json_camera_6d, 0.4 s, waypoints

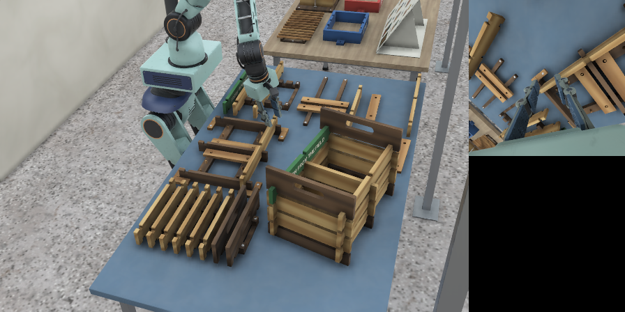R 127 -133 1824, 28 63 72, -67 67 -33, 38. Base. Camera 1944, -7 -79 -61
{"arm": {"position": [0.127, -0.133, 1.824], "rotation": [0.691, 0.392, -0.607, -0.666, 0.671, -0.326], "gripper": 0.038}, "base": [0.000, 0.000, 0.000]}

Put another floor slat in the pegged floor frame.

{"arm": {"position": [0.263, -0.177, 1.880], "rotation": [0.372, 0.532, -0.761, -0.892, 0.432, -0.134], "gripper": 0.038}, "base": [0.000, 0.000, 0.000]}
